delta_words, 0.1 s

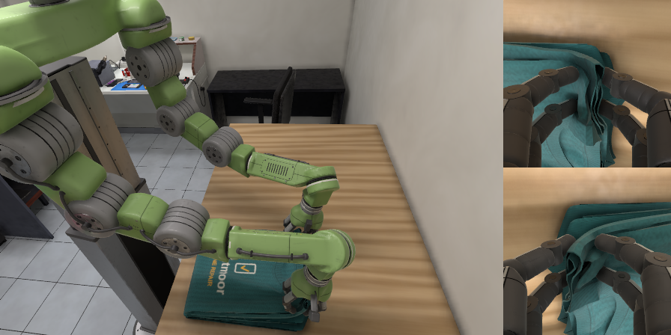R 73 739 324, -21 98 2, -97 -21 10, 17, tips 18 -18 147, 18 15 146, -18 16 146, -18 -16 146. L 92 740 525, -21 98 2, 97 21 -10, 17, tips 18 17 146, 18 -16 146, -18 -16 146, -18 17 146. Base. Camera 809, -4 64 77, 100 7 0

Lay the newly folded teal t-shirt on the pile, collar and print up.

R right 6 near 1 tipright 1 close 1i500499500m500500500r500500500 L right 5 down 1 near 1 tipright 1 close 1t500500500i500501499m500501499r500500500 B500500500
